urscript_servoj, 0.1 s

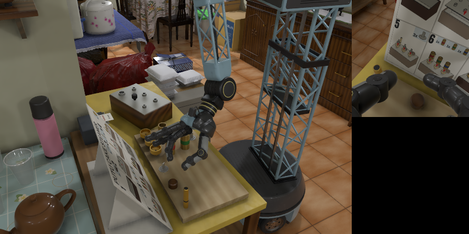R joints -30 78 17 100 9 -52 68, 648 539 957, 65 48 -59, 61 -79 2, 37, tips 0 -31 176, 30 122 159, 0 29 178, -30 125 157. Torso joints 855. Camera 828 1239 1595, -20 -81 -55, -97 24 -1
servoj([-0.5229, 1.3588, 0.2953, 1.7374, 0.1598, -0.8994, 1.1849])
rq_move(194)
set_thumb([0.000, -0.031, 0.176])
set_index([0.030, 0.122, 0.159])
set_middle([0.000, 0.029, 0.178])
set_ring([-0.030, 0.125, 0.157])
set_torso([0.855])

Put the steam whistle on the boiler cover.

servoj([-0.5354, 1.3825, 0.3104, 1.6639, 0.0564, -0.8243, 1.1876])
rq_move(193)
set_index([0.030, 0.126, 0.156])
